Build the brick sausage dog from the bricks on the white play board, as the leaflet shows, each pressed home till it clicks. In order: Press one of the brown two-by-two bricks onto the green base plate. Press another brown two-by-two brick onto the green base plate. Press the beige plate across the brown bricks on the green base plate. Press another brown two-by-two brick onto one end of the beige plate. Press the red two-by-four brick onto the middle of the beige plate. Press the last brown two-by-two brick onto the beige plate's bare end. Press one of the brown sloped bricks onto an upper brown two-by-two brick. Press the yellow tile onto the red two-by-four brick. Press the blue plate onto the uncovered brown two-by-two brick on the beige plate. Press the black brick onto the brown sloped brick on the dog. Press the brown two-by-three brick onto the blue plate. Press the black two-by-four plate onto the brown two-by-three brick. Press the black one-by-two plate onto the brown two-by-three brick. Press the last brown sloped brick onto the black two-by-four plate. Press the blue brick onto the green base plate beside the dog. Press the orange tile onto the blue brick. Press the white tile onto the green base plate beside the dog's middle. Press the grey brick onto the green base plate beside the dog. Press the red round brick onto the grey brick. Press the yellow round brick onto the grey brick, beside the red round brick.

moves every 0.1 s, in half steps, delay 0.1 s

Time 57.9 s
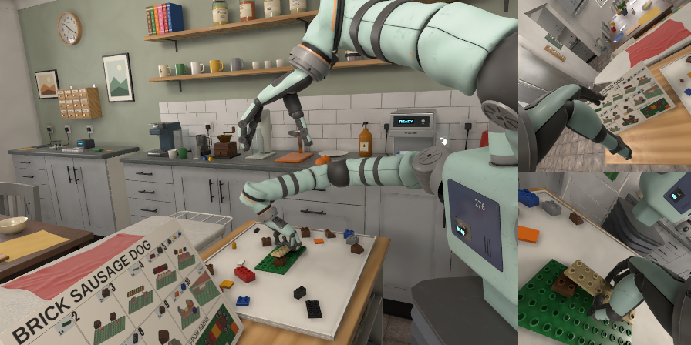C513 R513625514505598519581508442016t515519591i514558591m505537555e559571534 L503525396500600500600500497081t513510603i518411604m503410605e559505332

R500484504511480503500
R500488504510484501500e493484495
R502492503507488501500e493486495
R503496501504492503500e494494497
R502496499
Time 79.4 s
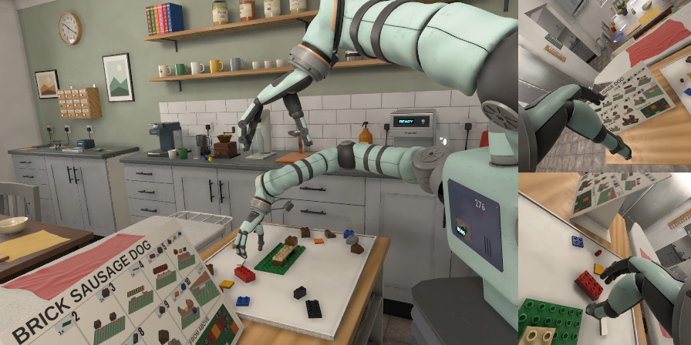C513 R483619493501600500420501440048t512509604i520569605m505569605e564560540 L503525396500600500600500497081t513510603i518411604m503410605e559505332

R480510477
R492504490501504502500
R501500497
hold
hold
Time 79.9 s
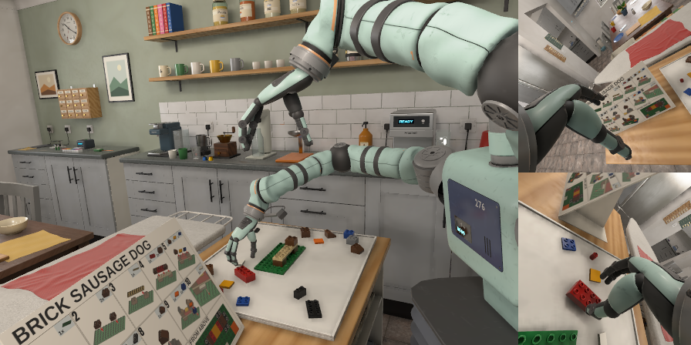C513 R480620490500600500418500443048t512509604i520569605m505569605e562560537 L503525396500600500600500497081t513510603i518411604m503410605e559505332

R502508499
R503520501
R503526501
R502528499t500504500i500497500m500497500
R502526499t500506500i500495500m500495500
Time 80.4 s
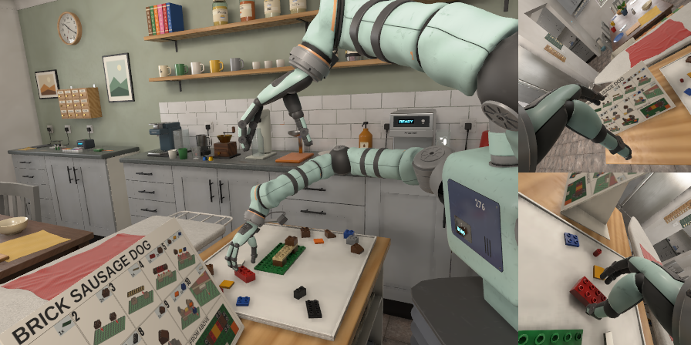C513 R480626490500600500418500443047t512509604i520569605m505568605e561563537 L503525396500600500600500497081t513510603i518411604m503410605e559505332

R502520499
R503514498t500505500i500495500m500495500
R503508498t500504500i500495500m500495500
Rt500504500m500495500
Rt500504500i500496500m500495500
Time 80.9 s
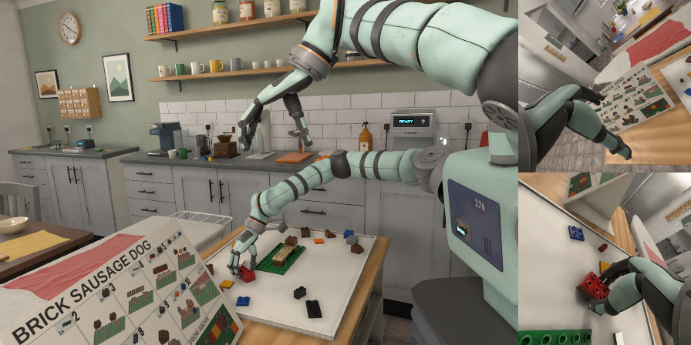C513 R480631491500600500418500443032t512517604i520561605m505561605e561566537 L503525396500600500600500497081t513510603i518411604m503410605e559505332

Rt500504500i500496500m500495500
Rt500499500i500496500m500501500
Rt500503500i500499500m500499500
Rt501510498i500498499m500496498
Rt502517496i499495498m500492497
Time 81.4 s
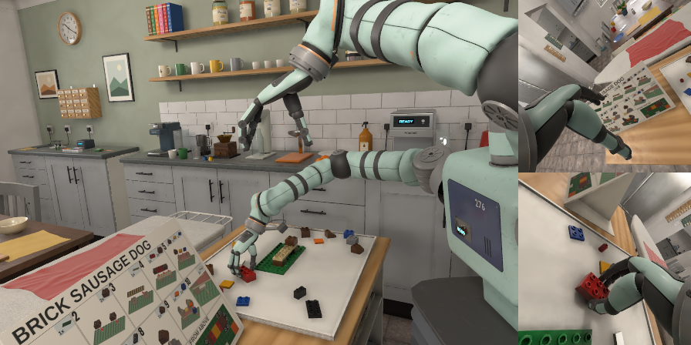C513 R480630491500600500418500443029t512518605i520559605m505559605e561566537 L503525396500600500600500497081t513510603i518411604m503410605e559505332

Rt502517495i499493498
Rt501517496i499492499m499491498
R502486499t501516496
R505474502500502500500
R516464507500512500500m500491497
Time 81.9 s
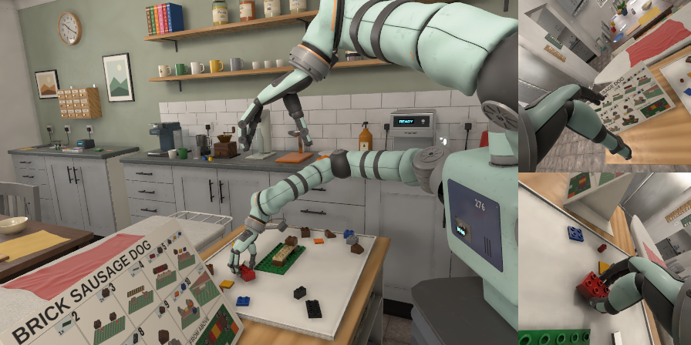C513 R480628491500600500418500443027t513519604i520559606m505558606e561564537 L503525396500600500600500497081t513510603i518411604m503410605e559505332

R529458518500526500500
R541460528500538500500
R548466533500546500500
R550474536500548500500
R550482536500550500500
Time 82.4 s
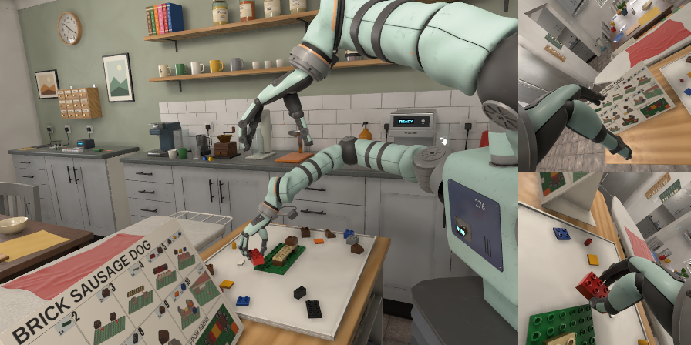C513 R489620498500600500404500472027t513519604i520559606m505558606e570556543 L503525396500600500600500497081t513510603i518411604m503410605e559505332

R552486535500552500500
R552488535500552500500
R553492537499552498500
R553494537499550498500
R548498533502546499500
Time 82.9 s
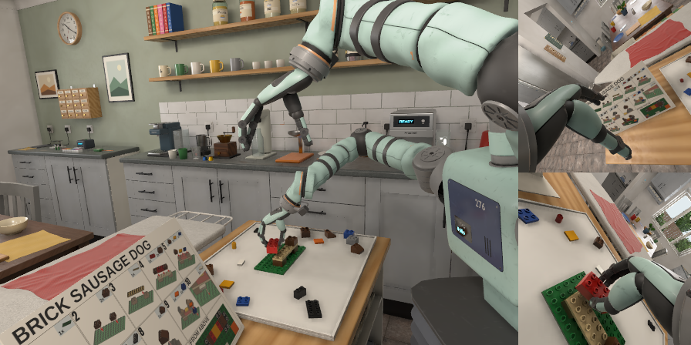C513 R504617509499600500403499524027t513519604i520559606m506558606e583550549 L503525396500600500600500497081t513510603i518411604m503410605e559505332

R539502529502540499500
R529506518499528498500
R517506509499516498500
R508502502
R504498500502502499500
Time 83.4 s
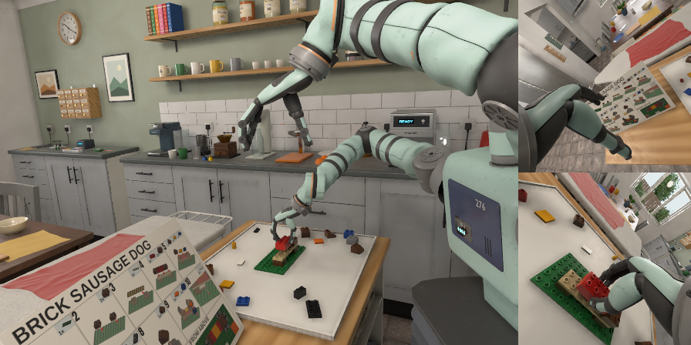C513 R511619514500600500411500545027t513519604i520559606m506558606e586549550 L503525396500600500600500497081t513510603i518411604m503410605e559505332

Rt500516496i500492498
hold
Rt500519495i499490497m499490496
R503500501500496500500t502525492i498488496m499487495
R504504503500494500500t502526491i498488496
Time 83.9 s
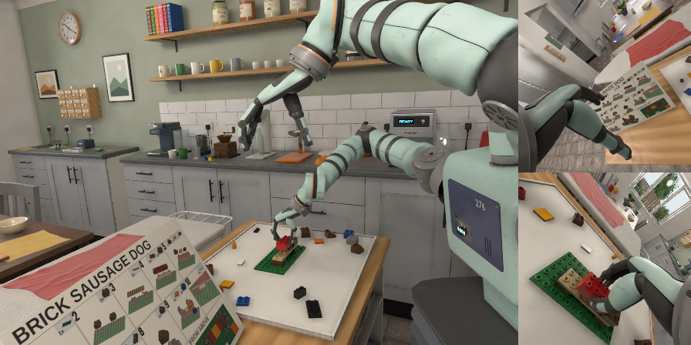C513 R511619515500600500410500544026t512519604i520558605m505558605e586549550 L503525396500600500600500497081t513510603i518411604m503410605e559505332

R505508502t503527490i499487496m500486494
R505508502
R503506501t503527491
R503504501
hold
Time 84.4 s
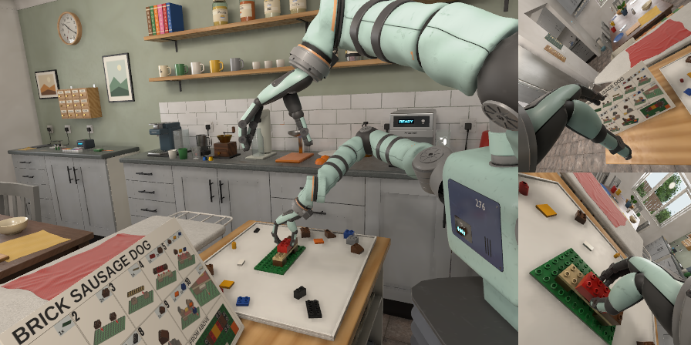C513 R511622515500600500410500543026t512519604i521558605m506558605e586550550 L503525396500600500600500497081t513510603i518411604m503410605e559505332

R503498501
hold
R499498498
R500500496
R502500495
R504498495
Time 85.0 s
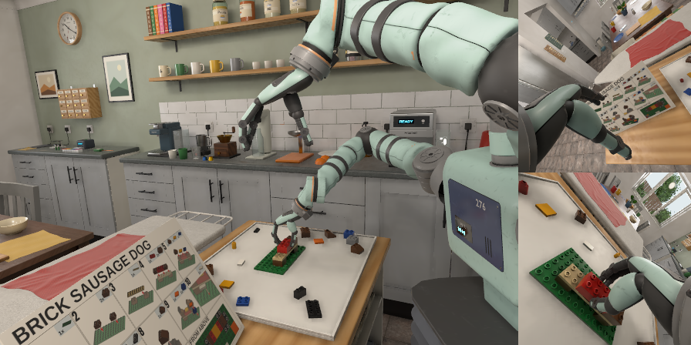C513 R511622515500600500410500543026t512519604i521558605m506558605e586550550 L503525396500600500600500497081t513510603i518411604m503410605e559505332

R505498497
R504500500
R501500502
R500506500
R502514499
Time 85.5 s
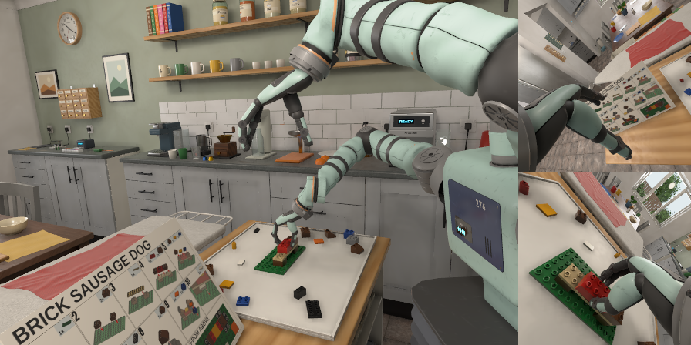C513 R511622515500600500410500543026t512519604i521557605m506558605e586550550 L503525396500600500600500497081t513510603i518411604m503410605e559505332

R502522499t504528490
R502528499
hold
hold
hold
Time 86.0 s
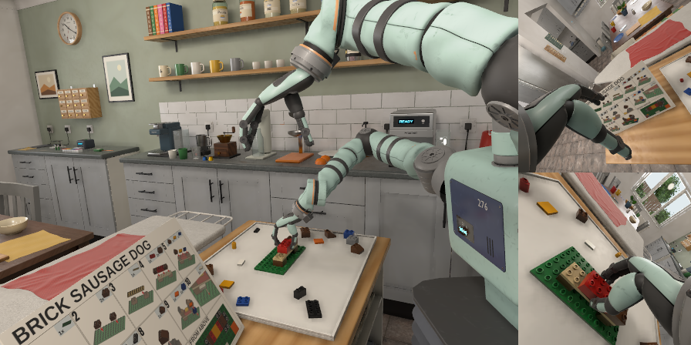C513 R511623515499600501410499543026t512519604i520557605m506557604e585551550 L503525396500600500600500497081t513510603i518411604m503410605e559505332

R503518501500500500500
hold
hold
R502506499t502522494i498491498m499490498
R502498499t501507499i499497500m500496500
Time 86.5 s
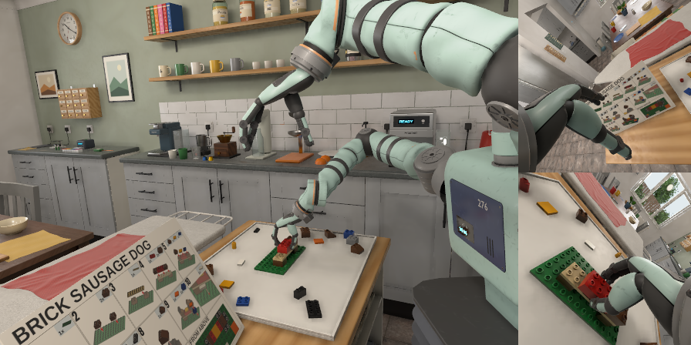C513 R511623515499600501410499543026t512519604i520557605m506558604e585551550 L503525396500600500600500497081t513510603i518411604m503410605e559505332

R502498499500500500500t500499500i500501500m500500499
Rt500499500m500501500
R503498498t500499500i501502500m500502500
Rt500499500i500503500m500502500
Rt501494500i500506500m500506500
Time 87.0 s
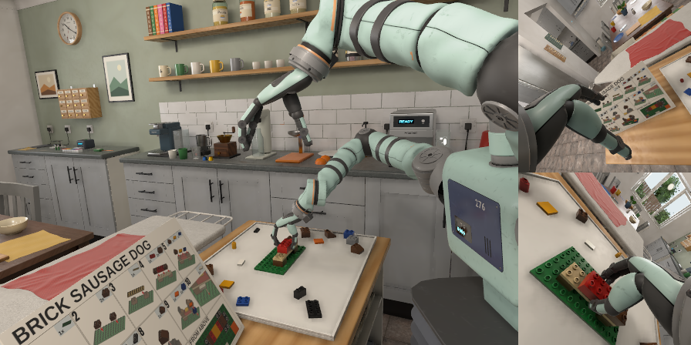C513 R511623515499600501410499543031t511516604i521560605m506560604e586551550 L503525396500600500600500497081t513510603i518411604m503410605e559505332

Rt501495499i500506500m500507500
Rt501497500i500504500m499505501
hold
hold
Rt500501500
R501490497
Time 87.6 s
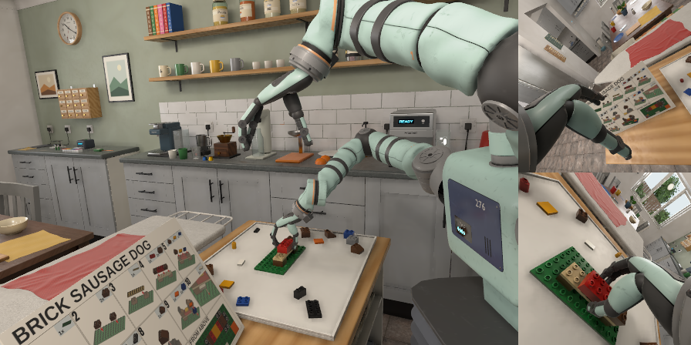C513 R511623515499600501410499543041t512512604i520565605m505566605e586551550 L503525396500600500600500497081t513510603i518411604m503410605e559505332

R501482497
R503470498
R503464498t500503500i500498500m500497500
R502470499t500505500i500495500m500495500
R502482499m500495500
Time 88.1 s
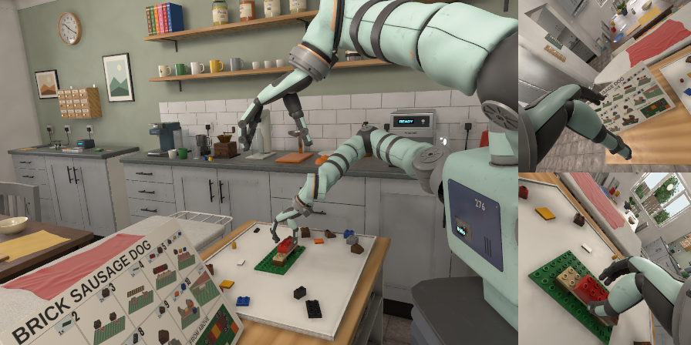C513 R511617515499600501410499543038t513514604i520564605m505565605e587548550 L503525396500600500600500497081t513510603i518411604m503410605e559505332

Rt500504500i500496500m500495500
Rt500504500i500496500m500495500
R502500499499500498500i500496500m500495500
Rt500504500i500496500m500495500
R503500498t500504500i500496500m500495500
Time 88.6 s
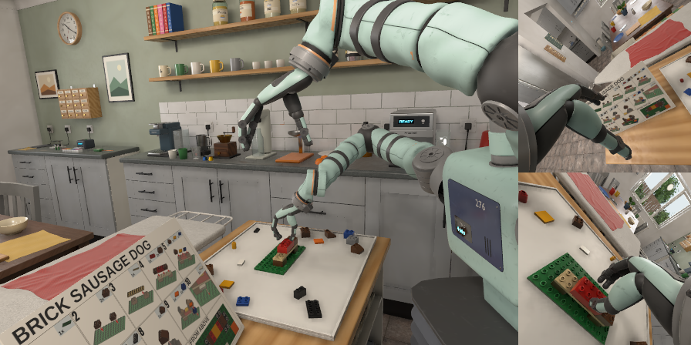C513 R511617515500600500410500543025t513520604i520558605m505557605e587548550 L503525396500600500600500497081t513510603i518411604m503410605e559505332

R503500498t500504500i500496500m500495500
R503504498499500498500t500504500i500496500m500495500
R502508499t500504500i500496500m500495500e491496496
R502508499t500504500i500496500m500495500e492502498
R503510496t500504500i500496500m500496500e497510502
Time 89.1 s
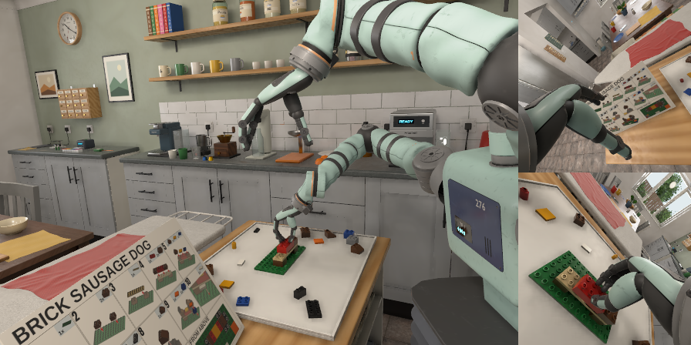C513 R511618515500600500410500543013t513525604i520552605m505549605e587548550 L503525396500600500600500497081t513510603i518411604m503410605e559505332

R503514498t500504500i499501500m500496501e493510499
R503518498t500504500m500497501e493506499
R505520497t500499500m500497501
R505524497t500501500m500500502
R504526500t501507498i500498500m500502500
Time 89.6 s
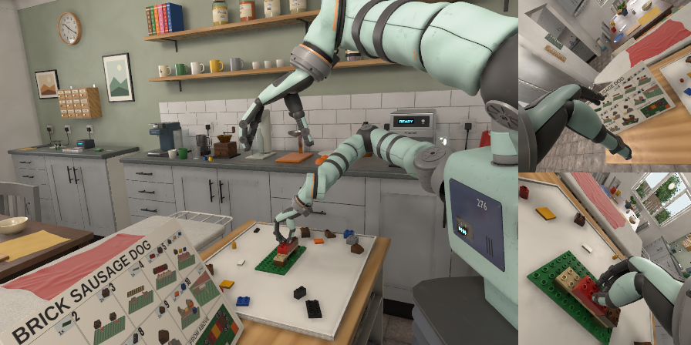C513 R511619515499600500410499543006t513528605i519551604m505541604e586549550 L504525396500600500600500497081t513510603i518411604m503410605e559505332

R504530500t501514496i500495500m500500499
Rt502518494i499494499m500499499
Rm500498499
hold
hold
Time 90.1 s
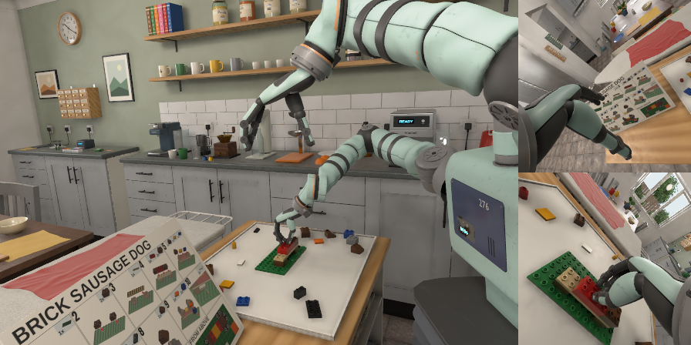C513 R511620515498600500410498543003t513529605i519550604m505539602e586549550 L504525395500600500600500497081t513510603i518411604m503410605e559505332

R503512501499500498500t502515494i500495499m500501500
R502500499500500500500t501507497i500498500m500506502
R501496497t500498499i501502501m501512503
R501494497t500495500i501503501m501513503
R503486496i501504501m501511502
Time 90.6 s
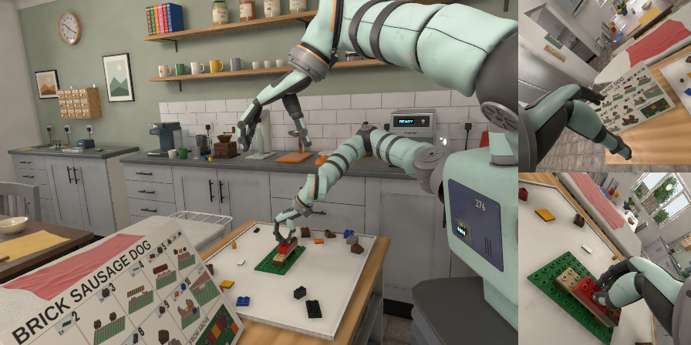C513 R511619515498600500410498543009t513528604i520552605m505548604e586549550 L503525396500600500600500497081t513510603i518411604m503410605e559505332

R497478495500498500500t500495501m500509502
R472476491500490500500t500492500i500507500m500509500
R443480484500482500500t500488500i500512500m500512500
R421488478500476500500t500486500i500514500m500513500
R411494476502472499500
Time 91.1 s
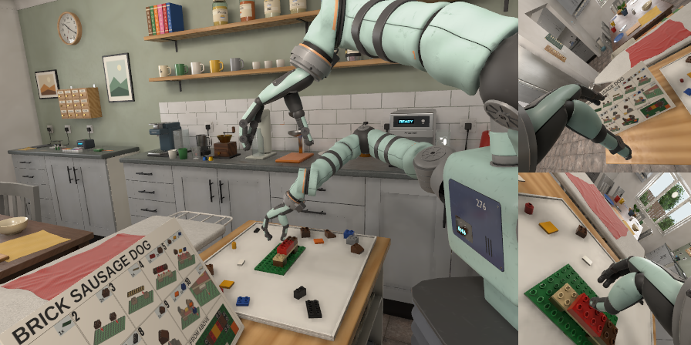C513 R500615512499600500405499532037t513515604i520564605m506565605e580550548 L503525396500600500600500497081t513510603i518411604m503410605e559505332

R410498474500472500500
R409500473500472500500
R409502473501472502500
R409504473501472502500e433524453
R410506474501472502500
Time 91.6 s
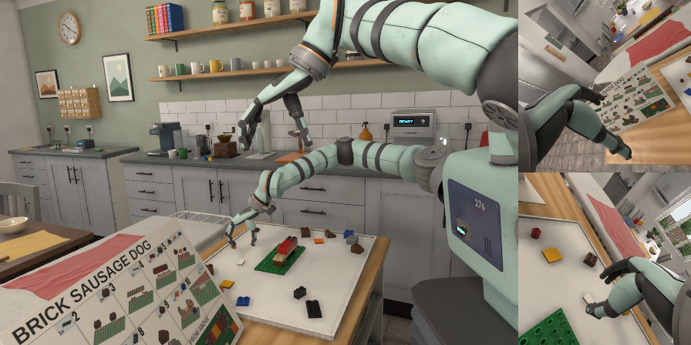C513 R474616505501600500400501506047t513510604i520569605m506569605e562557538 L503525396500600500600500497081t513510603i518411604m503410605e559505332

R408508475499472503500
R418510477499476503500
R432510481501480502500
R454510487501484502500
R475510491501490502500
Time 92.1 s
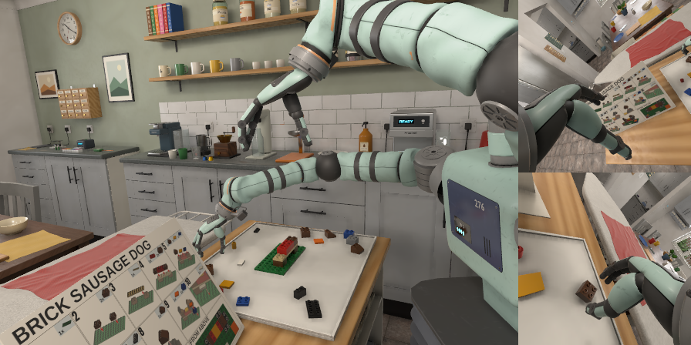C513 R454620500501600500401501485047t513509604i520569605m506569605e547565522 L503525396500600500600500497081t513510603i518411604m503410605e560505332

R491504496
hold
hold
hold
R502508499501500502500
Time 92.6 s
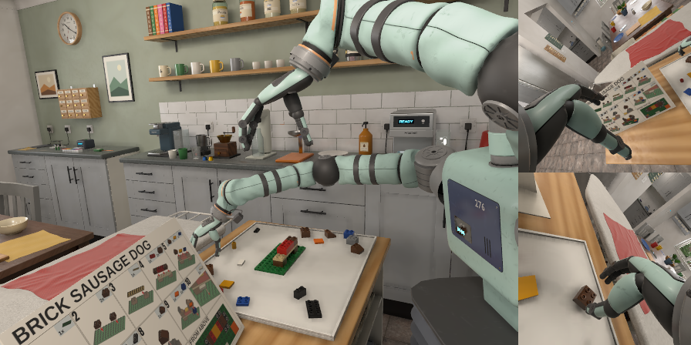C513 R452620499501600500401501483047t513509604i520569605m506569605e546566520 L503525396500600500600500497081t513510603i518411604m503410605e560505332

R503520501
R503526501501502502500
R503526498t500504500i500497500m500497500
R503524498t500506500i500495500m500495500
R503520498i500495500m500495500
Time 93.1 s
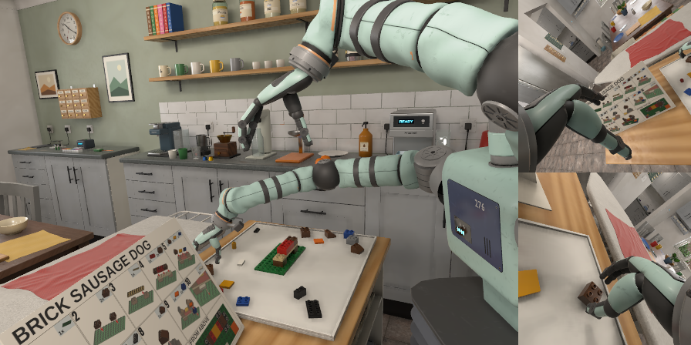C513 R452628500500600500401500484043t513512604i520567605m506567605e546570519 L503525396500600500600500497081t513510603i518411604m503410605e560505332

R504514500t500505500i500495500m500495500
R503508498t500504500i500495500m500495500
Rt500504500i500495500m500495500
Rt500504500i500495500m500495500
Rt500504500i500495500m500495500
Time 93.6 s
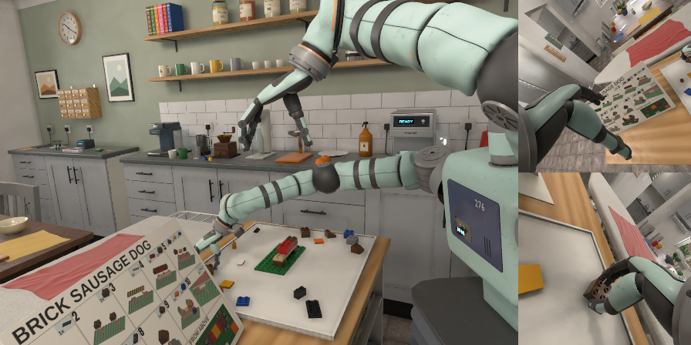C513 R452630500500600500401500484030t513518605i520559605m506560605e546572518 L503525396500600500600500497081t513510603i518411604m503410605e560505332

Rt500501500i499500500m500499500
Rt500507499i499498500m500498499
Rt501514497i499495499m500495498
Rt501517496i499492498m499493497
hold
Rt501516496i499490498m499491497
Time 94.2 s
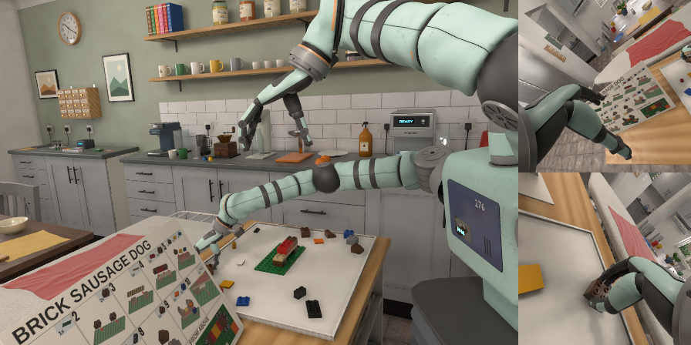C513 R452630500500600500401500484027t513519604i520559605m505559605e546572518 L503525396500600500600500497081t513510603i518411604m503410605e559505332

hold
Rt501517496
Ri500491498
R504496500
hold
R503496498
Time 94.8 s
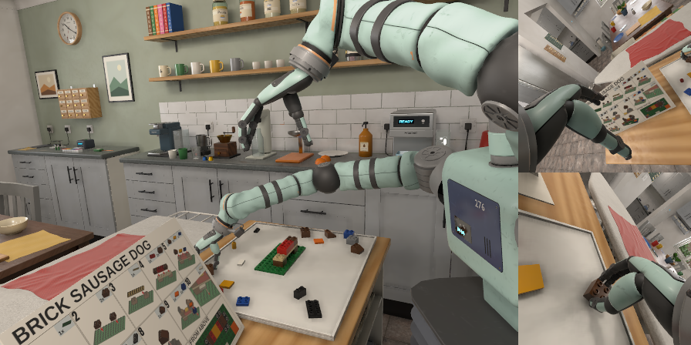C513 R452630500500600500401500484027t512519605i520558606m505558605e546571519 L503525396500600500600500497081t513510603i518411604m503410605e560505332

hold
R503490498
R506480499
R518472499501506502500
R539466501501512502500
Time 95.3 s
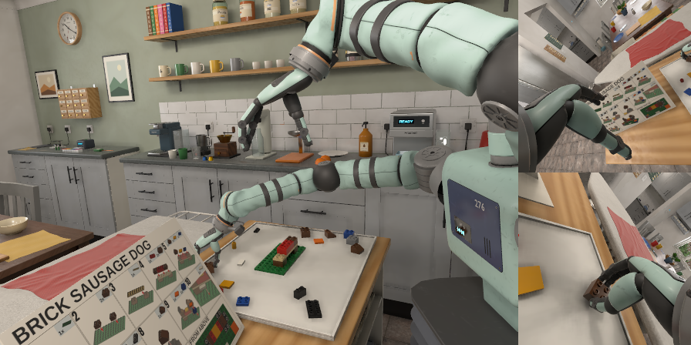C513 R453627500499600501401499486027t512519605i521558606m505558605e547569521 L503525396500600500600500497081t513510603i518411604m503410605e560505332

R561464503500520500500e535458551
R578468505499526498500e541456553
R585476505499528498500e546462550
R587480504499528498500
R587482504499528498500
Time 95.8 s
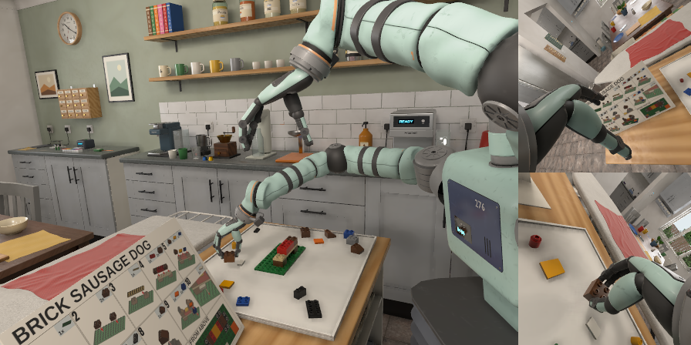C513 R471621501498600501400498506027t512519605i521558606m505558605e557560533 L503525396500600500600500497081t513510603i518411604m503410605e560505332

R588484506499530498500
R590486505499530498500
R589488503501528497500
R583492504501528497500
R574496505499526498500
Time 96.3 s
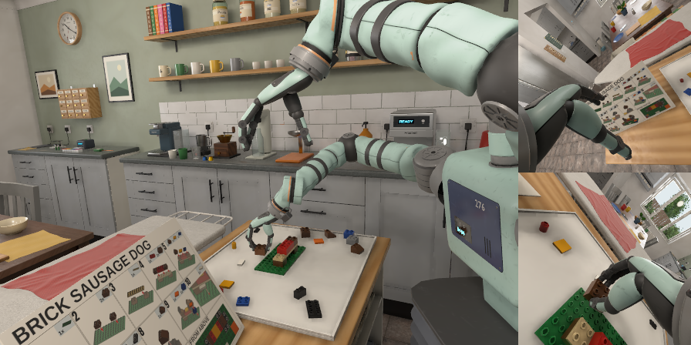C513 R497618503498600501406498535027t512519605i521558606m505558605e572553544 L503525396500600500600500497081t513510603i518411604m503410605e559505332

R558500502499520498500
R537502500501512497500
R521502500501506497500
hold
hold
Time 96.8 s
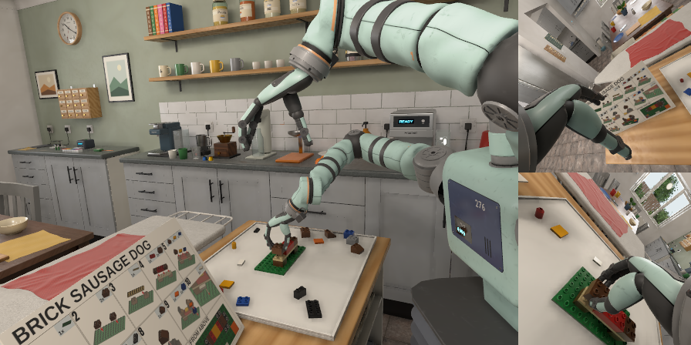C513 R505618503499600500411499545027t512519605i521558606m505558605e575552546 L503525396500600500600500497081t513510603i518411604m503410605e559505332

hold
R503502501497502499500
R504508503493502499500
R504510503t502517495i498491497m500492498
R504510503
R505508502
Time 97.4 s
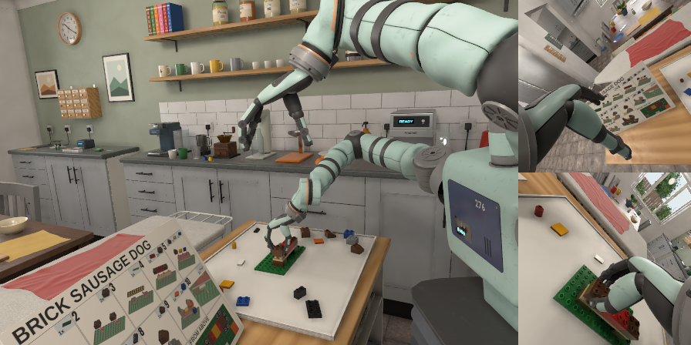C513 R506621504500600497411501546027t512519605i520558605m505558605e576553546 L503525396500600500600500497081t513510603i518411604m503410605e559505332

R504504500
R503502501
hold
hold
R500502500
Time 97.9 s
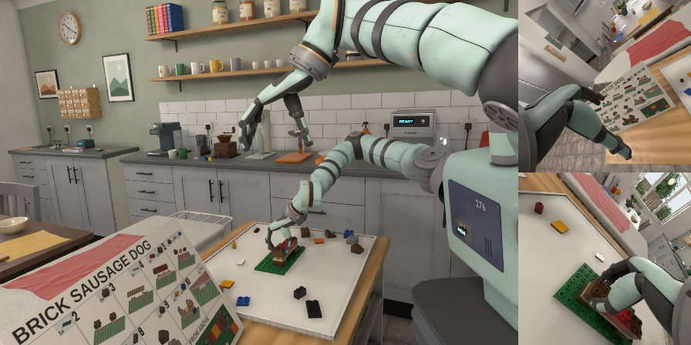C513 R506622504499600497411501546027t513519604i520558605m505558605e576553546 L503525396500600500600500497081t513510603i518411604m503410605e559505332

R499502498
R503500496
L502498499
R505500497
R504500500
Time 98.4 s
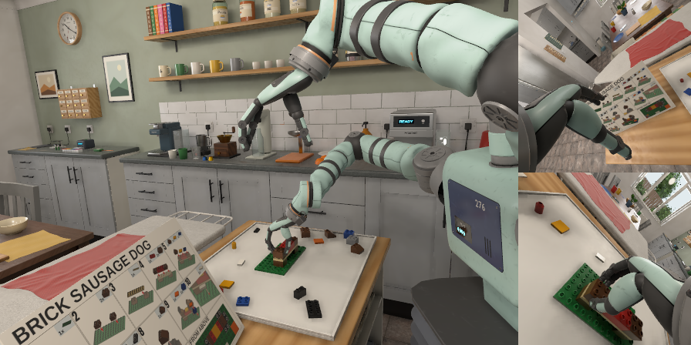C513 R506622504500600497411501546027t512519604i520558605m505558605e576553546 L503525396500600500600500497081t513510603i518411604m503410605e559505332

R503500501
R500506500
R502512499
R502516499
R502518499
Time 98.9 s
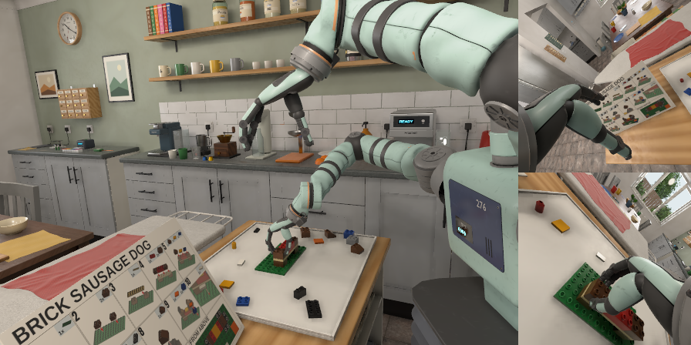C513 R506623504499600497411500546027t512519604i520557605m505558605e575554546 L503525396500600500600500497081t513510603i518411604m503410605e559505332

hold
hold
hold
hold
R502502499t501509498i500496499m500497499
R502496499t499500500i500499500m500499500
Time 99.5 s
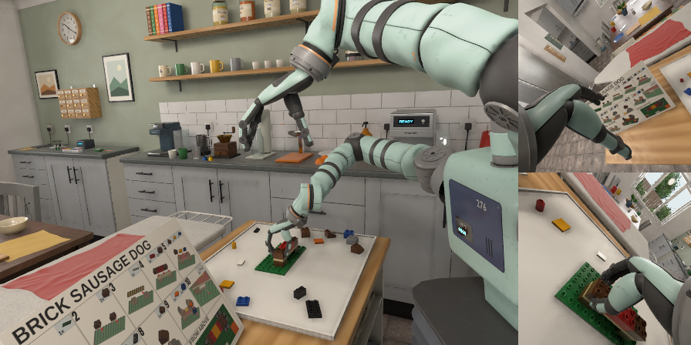C513 R506624504499600497411501546027t512519604i520558605m505558605e575554546 L503525396500600500600500497081t513510603i518411604m503410605e559505332

Rt500499500i500501500m500501500
R503496498t500499500i500502500m500502500
R503484498t500499500i500503500m500503500
R506472499500498500500t500501500i500501500m500501500
R518460504500490500500t500495500i500505500m500506500
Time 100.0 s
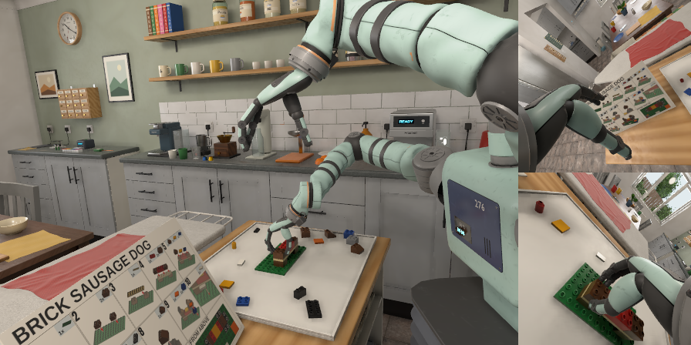C513 R506621504500600497411501545032t512516604i520560605m505561605e576553546 L503525396500600500600500497081t513510603i518411604m503410605e559505332

R534452508502480499500t501493500i500508500m500508500
R556460515502468499500m500508500
R572474519500458500500i500505500
R579484522500454500500
R580490524501452497500
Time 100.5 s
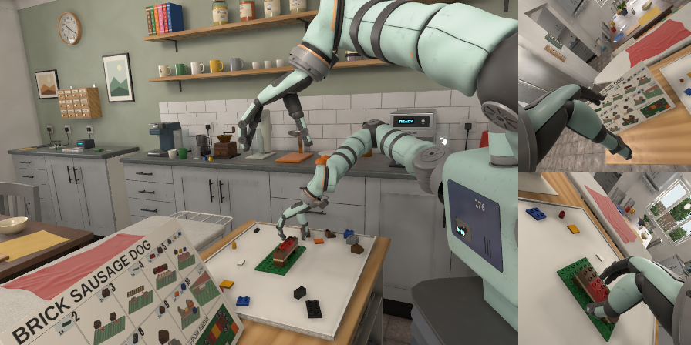C513 R521613509500600498401500515047t513509604i520568605m505569605e598542551 L503525396500600500600500497081t513510603i518411604m503410605e559505332

R580494524501452497500
R579496522499452498500
R581498522499452498500e586464482
R581500522500452500500
R579502522500454500500
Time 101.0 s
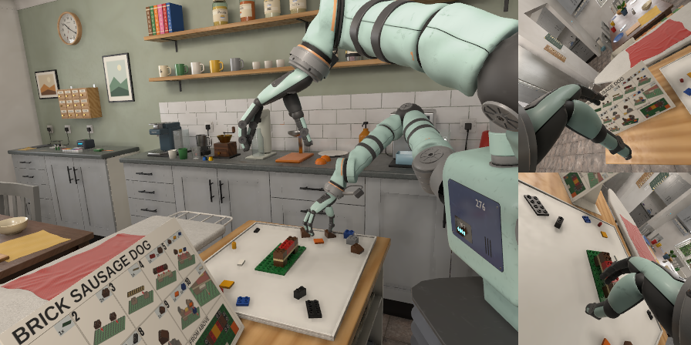C513 R543612515501600500405501470047t513509604i520569605m505569605e623531547 L503525396500600500600500497081t513510603i518411604m503410605e559505332

R575506524500456500500
R575510524500454500500
R576512522500452500500
R570518518499456498500
R559524515499464498500
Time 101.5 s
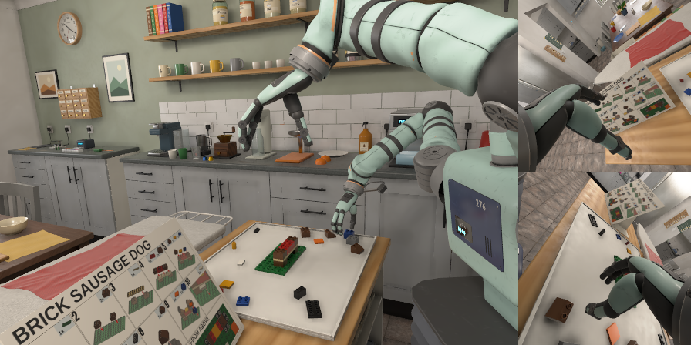C513 R563616522500600501425500434047t513509604i520569605m505569605e640533543 L503525396500600500600500497081t513510603i518411604m503410605e559505332

R540524510499476498500
R523520503499488498500
R510512501
R503502498502498499500
hold
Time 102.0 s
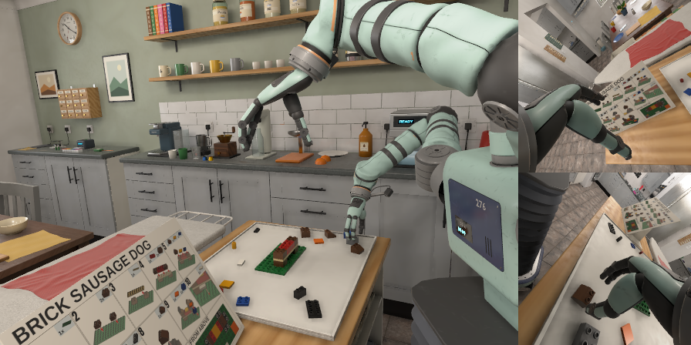C513 R568621523500600501434501425047t513509604i520569605m505569605e642536543 L503525396500600500600500497081t513510603i518411604m503410605e559505332

R503496498500500500500
hold
hold
hold
hold
R499498498
